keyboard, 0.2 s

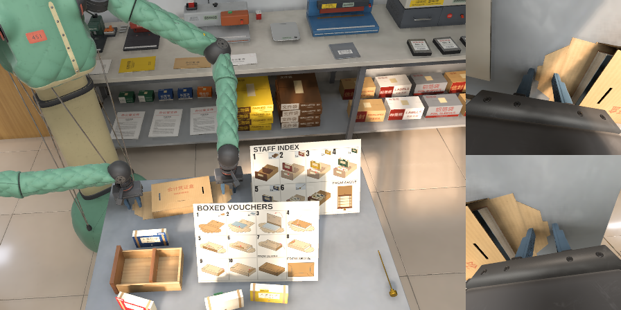R -479 1359 1057, 5 100 1, -99 5 -16, 35. L -87 1359 1119, -5 100 -1, -99 -5 -15, 36. Base. Camera 1372, -4 72 70, 100 5 0

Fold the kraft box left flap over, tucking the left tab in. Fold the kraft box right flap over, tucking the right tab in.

R> f1
